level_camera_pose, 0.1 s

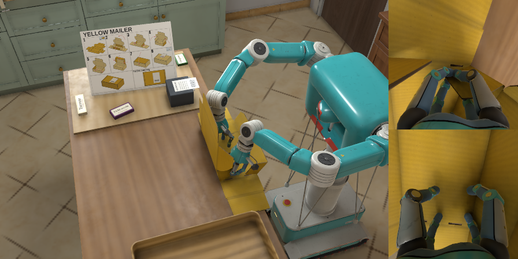R 83 1306 1127, 7 97 -23, -91 15 39, 70, tips 0 -41 123, 41 0 123, 0 42 124, -41 0 123. L 127 1299 969, -31 93 -20, -23 -28 -93, 0, tips 0 6 122, 8 0 123, 0 -7 123, -7 0 123. Base. Camera 1329, -1 73 68, 100 2 0
R521827532507597477409515539070t500500500i500500500m500500500r500500500 L532825492469593480477472407000t500500500i500500500m500500500r500500500 B500500500

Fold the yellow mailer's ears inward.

Ri499500500m500499499r499500501 L531827493470593477487472405000t500473477i462500461m500537461r539500460
